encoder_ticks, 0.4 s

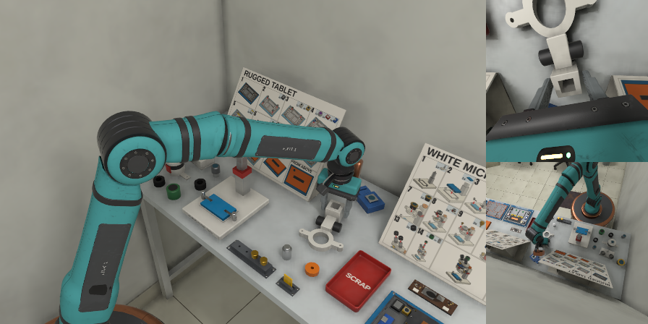R joints 16 18 94 0 68 -36, 790 -207 37, 0 0 -100, -35 94 0, 58. Base. Camera 28 -745 934, 49 61 -62, 77 -64 -3
2233,2253,3118,2049,2817,1633,58,0,0,2048

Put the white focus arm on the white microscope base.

2233,2257,3130,2051,2799,1626,58,0,0,2048
